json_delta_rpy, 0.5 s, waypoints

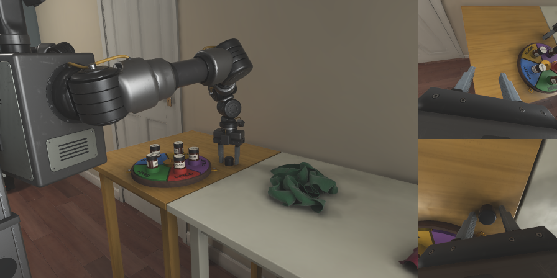R 626 -257 838, 0 0 -100, 14 -99 0, 52. L 529 253 1026, 53 -37 -77, -57 -82 0, 55. Camera -319 -765 1237, 81 51 -28, 53 -85 -2

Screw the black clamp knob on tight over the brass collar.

{"right": {"position": {"x": 0.1, "y": 0.5, "z": 0.3}, "grip": 0.25}, "left": {"position": {"x": -0.5, "y": 0.3, "z": -0.3}, "rotation": {"roll": -0.1, "pitch": -0.1, "yaw": 0.2}}}
